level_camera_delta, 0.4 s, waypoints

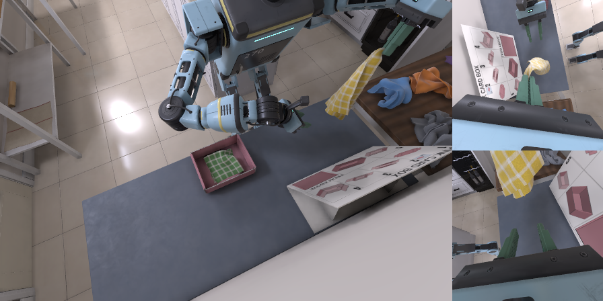R 246 645 443, 73 63 24, 33 -1 -95, 40. L 407 396 489, -28 92 -26, 5 29 96, 2. Base. Camera 819, -5 89 45, 100 6 0

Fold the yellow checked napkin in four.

R501492503504501491500 L501497499490528490501 B500500500
